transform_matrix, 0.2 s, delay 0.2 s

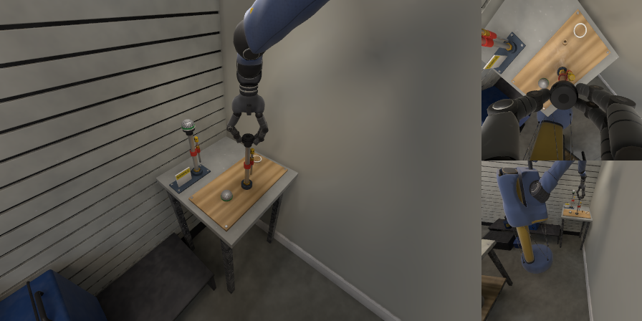R 755 115 1045, 0 1 -100, 23 -97 0, 42, tips 0 -31 176, 15 34 177, -15 33 177. Base. Head 11 40. Camera 140 15 1462, 75 15 -65, 20 -98 0
matrix: 0.973 0.229 0.003 0.755 0.229 -0.973 0.005 0.115 0.004 -0.005 -1.000 1.045; gripper: 0.042; thumb: 0.000 -0.031 0.176; index: 0.015 0.034 0.177; middle: -0.015 0.033 0.177
base: 0.000 0.000 0.000
head: 0.200 0.702

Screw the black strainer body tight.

matrix: 0.891 -0.454 0.005 0.757 -0.454 -0.891 0.006 0.116 0.002 -0.008 -1.000 1.044; gripper: 0.028; thumb: 0.000 -0.013 0.170; index: 0.015 0.018 0.174; middle: -0.015 0.018 0.174
